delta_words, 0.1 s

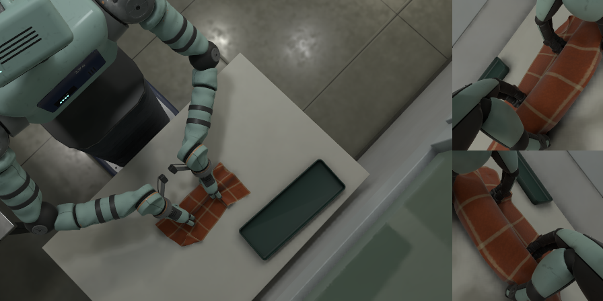R -138 1437 -16, 0 100 0, 84 0 -54, 47, tips 13 11 104, 18 72 106, 4 70 105. L -52 1438 71, 0 100 0, -55 0 84, 47, tips 12 -10 104, 17 -69 105, 3 -70 105. Base. Camera 1451, 0 99 13, 100 0 0

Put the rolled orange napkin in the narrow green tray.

R left 1 away 2 close 7t500503500i500496500m500495500 L left 1 down 1 away 1 tipaway 0 close 8t500496500i500505500m500505500
